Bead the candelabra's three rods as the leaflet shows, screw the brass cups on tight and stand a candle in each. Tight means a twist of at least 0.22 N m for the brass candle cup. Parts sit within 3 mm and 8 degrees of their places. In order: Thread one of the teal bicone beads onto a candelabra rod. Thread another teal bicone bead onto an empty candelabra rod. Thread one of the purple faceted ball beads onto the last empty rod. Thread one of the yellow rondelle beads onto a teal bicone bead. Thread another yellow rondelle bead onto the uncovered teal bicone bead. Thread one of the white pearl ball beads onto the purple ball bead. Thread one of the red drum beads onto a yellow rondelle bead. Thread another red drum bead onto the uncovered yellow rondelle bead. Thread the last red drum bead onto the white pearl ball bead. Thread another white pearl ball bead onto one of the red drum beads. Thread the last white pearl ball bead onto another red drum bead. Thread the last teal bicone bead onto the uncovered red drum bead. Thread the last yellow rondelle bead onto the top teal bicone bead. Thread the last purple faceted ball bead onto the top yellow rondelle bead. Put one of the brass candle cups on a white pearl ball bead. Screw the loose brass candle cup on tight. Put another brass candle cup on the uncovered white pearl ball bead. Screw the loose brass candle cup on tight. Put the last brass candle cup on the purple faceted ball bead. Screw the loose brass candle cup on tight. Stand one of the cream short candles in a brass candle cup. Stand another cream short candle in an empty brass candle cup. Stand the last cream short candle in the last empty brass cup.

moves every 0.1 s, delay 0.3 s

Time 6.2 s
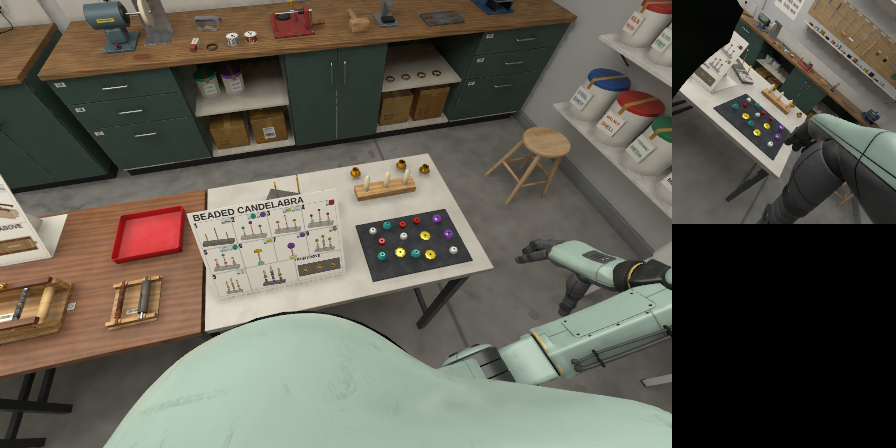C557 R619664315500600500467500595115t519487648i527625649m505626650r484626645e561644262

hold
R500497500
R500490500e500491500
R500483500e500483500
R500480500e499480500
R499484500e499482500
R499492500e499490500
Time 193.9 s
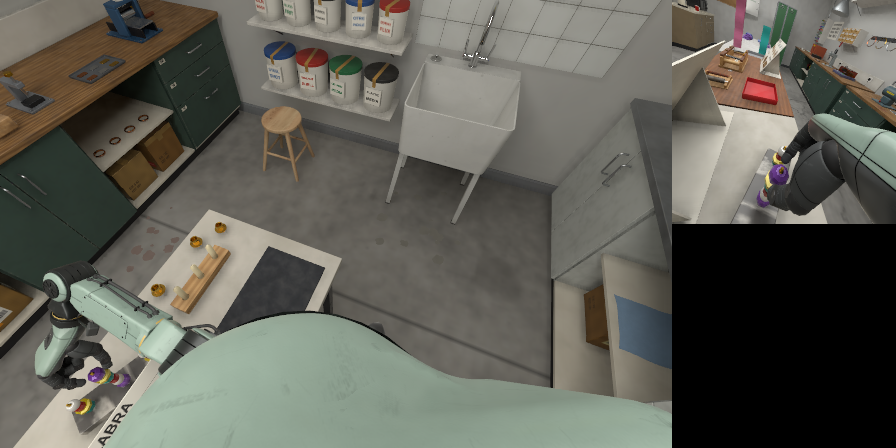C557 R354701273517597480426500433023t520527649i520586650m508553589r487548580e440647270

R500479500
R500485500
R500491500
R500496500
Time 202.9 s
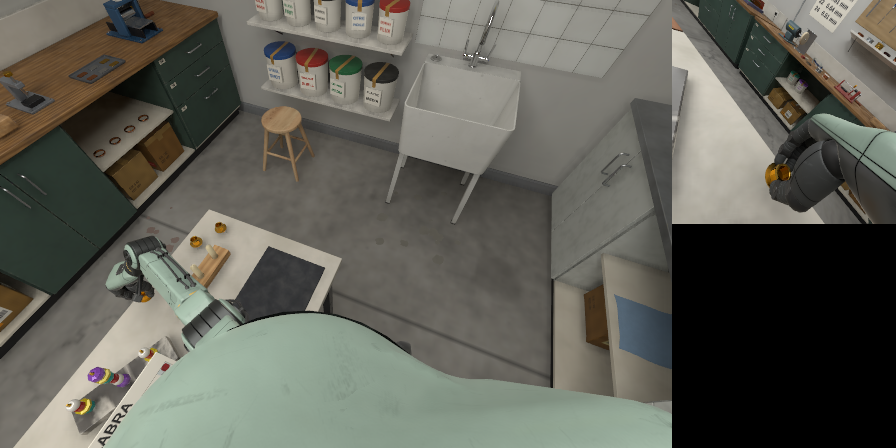C557 R351722330500600500400500498023t520534648i531575650m508576650r487551569e447646282

R490487464499481500500
R489487464499482499500
R489487463499482499500
R490488463499481500500
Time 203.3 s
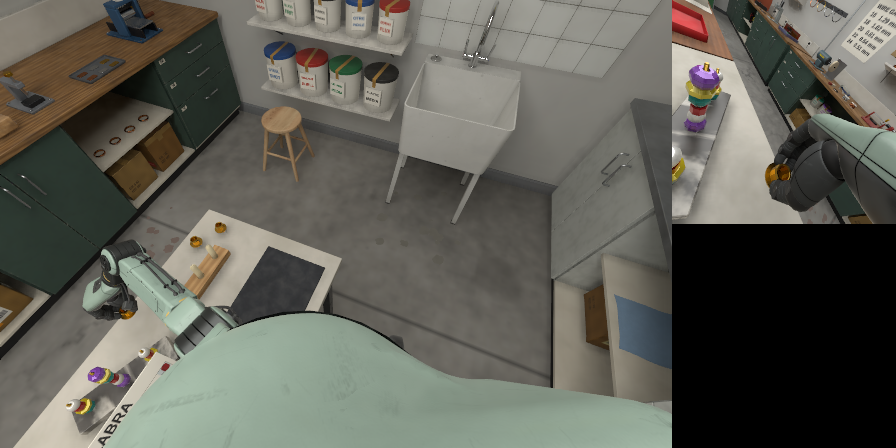C557 R346715312500600501406500467022t520534649i531575650m508576650r487552568e443646278

R490488463499481500500
R490488463499482500500
R490489464499482500500
R490489465499481500500
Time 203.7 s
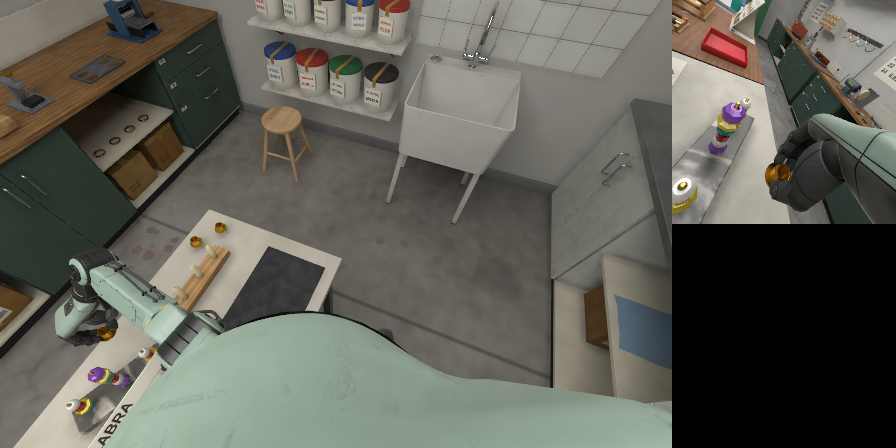C557 R343710298500600501417500444022t520534649i531575650m508576650r487552568e439644276

R490489465499481500500
R491490466500482500500t502507498r500500499
R492491469500483500500
R493492474499484499500
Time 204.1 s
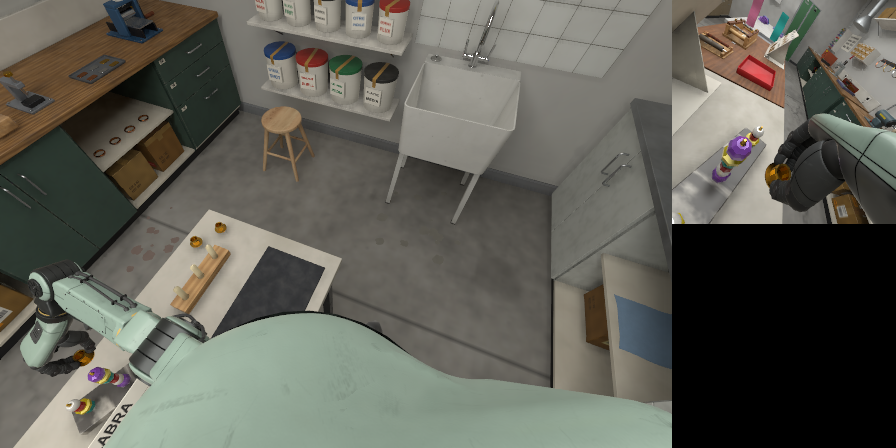C557 R338706282500600500437500423022t520534649i531575650m508576650r487552568e432639272

R494493479499486499500
R495496485500489500500
R497497489500491500500
R499497493500494500500
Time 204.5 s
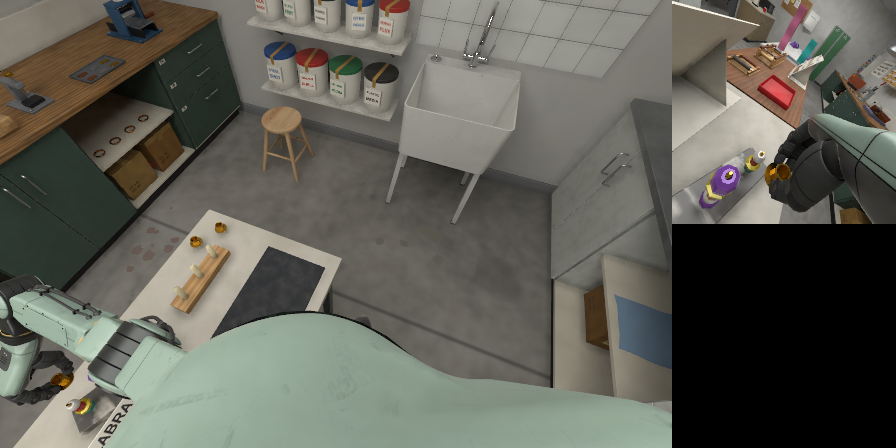C557 R334702269500600500459500409022t521534648i531575650m508576650r487551567e422631269

R500498496500497500500
hold
R500499500
hold
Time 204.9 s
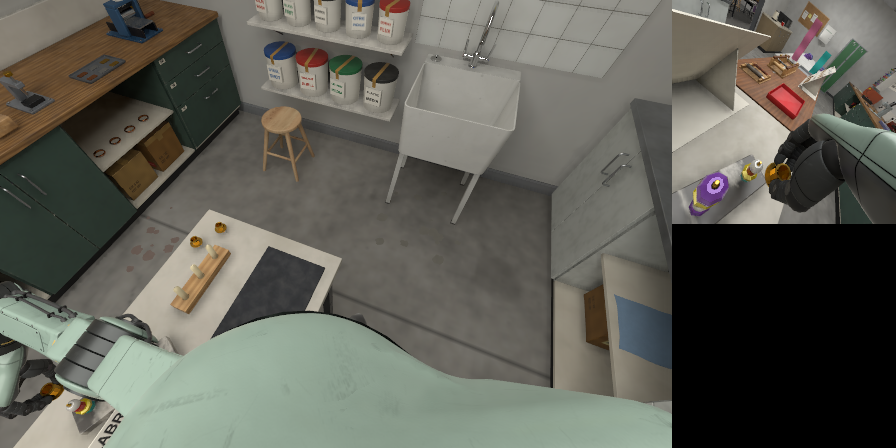C557 R333701264500600500470500405022t521534648i531575650m508576650r487551567e417624268

Rt500506499
hold
hold
hold
R504500494
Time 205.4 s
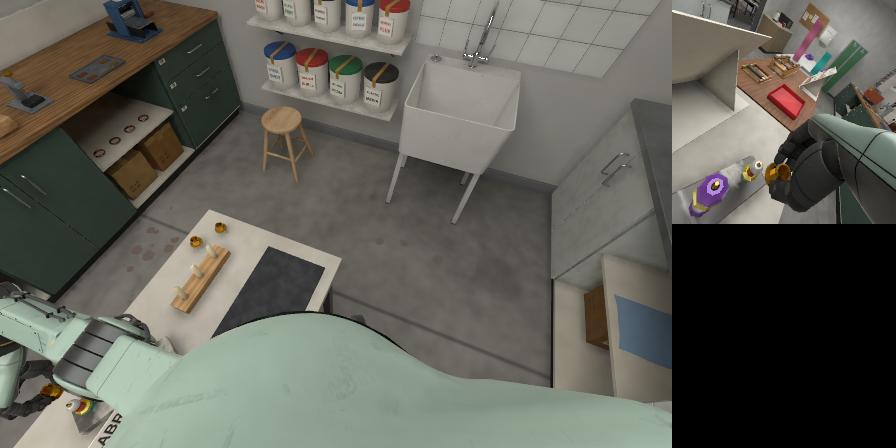C557 R333701264500600500470500405022t521534648i531575650m508576650r487551567e416624268

R509500489
R512502486
R512503486
R508505491
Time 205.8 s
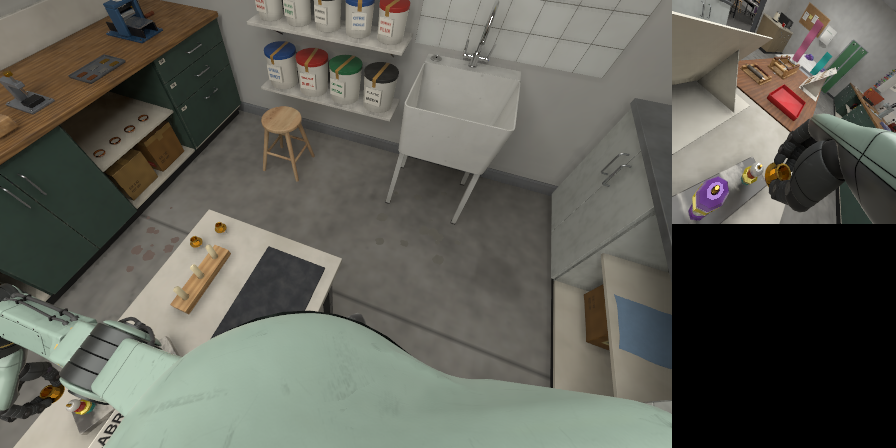C557 R335701262501600500470500405022t521534648i531575650m508576650r487551567e418626267

R503506497
R500506500499499500500
R500505500
R500503500
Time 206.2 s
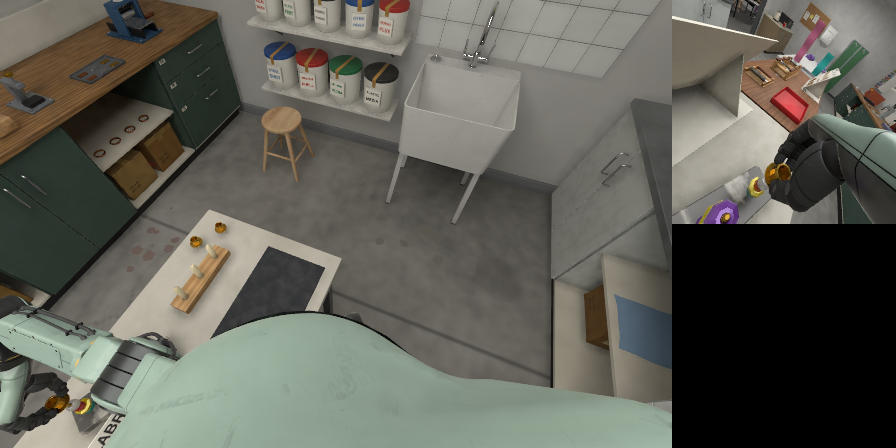C557 R338703258500600500470500405022t521534648i531575650m508576650r487551567e424635263

R501502499
hold
R500500500
hold
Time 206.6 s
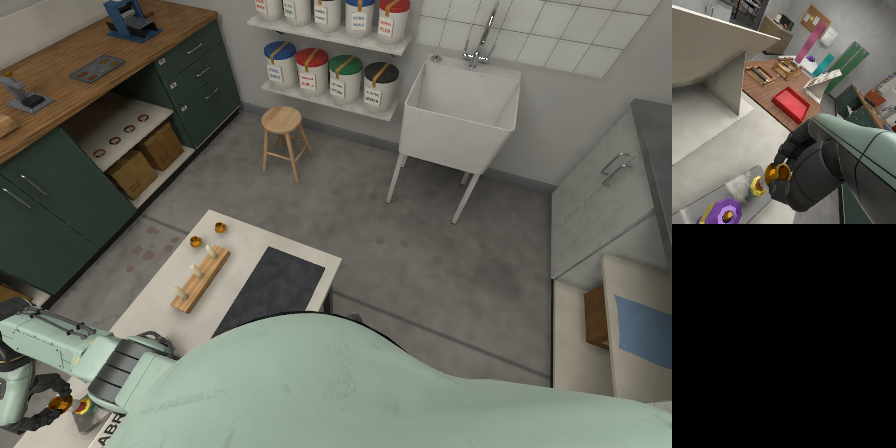C557 R338705258500600500471500404022t521534648i531575650m508576650r487551567e423634263

hold
hold
R500501500t499509498i499496499m500495497
R500502500
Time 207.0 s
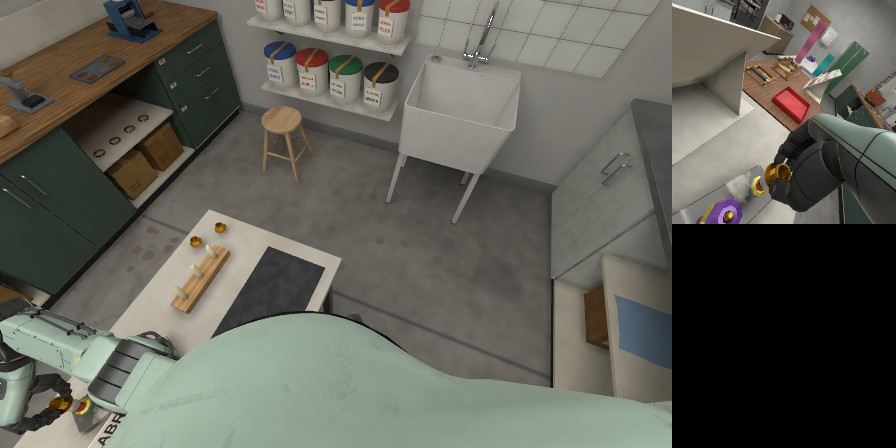C557 R338705258500600500471500404022t521534648i531575650m508576650r487551567e423634263

R500502500m500494498
Ri499495499
hold
hold
